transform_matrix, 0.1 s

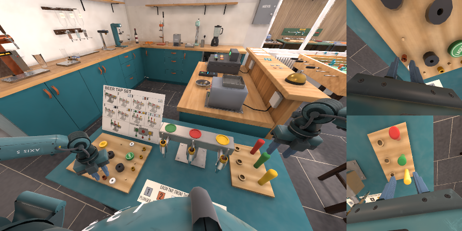R 441 -340 186, 0 0 -100, -10 -100 0, 46. L 272 373 51, -12 -10 -99, 62 -78 0, 28. Base. Head 11 40. Camera 113 16 591, 75 15 -64, 19 -98 0
right matrix: 0.995 -0.099 -0.004 0.441 -0.099 -0.995 0.003 -0.340 -0.004 -0.003 -1.000 0.186; gripper: 0.046
left matrix: 0.774 0.623 -0.117 0.272 0.615 -0.783 -0.096 0.373 -0.152 0.002 -0.988 0.051; gripper: 0.028
base: 0.000 0.000 0.000
head: 0.193 0.700

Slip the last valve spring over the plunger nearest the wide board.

left matrix: 0.774 0.622 -0.116 0.272 0.615 -0.783 -0.096 0.373 -0.150 0.003 -0.989 0.042
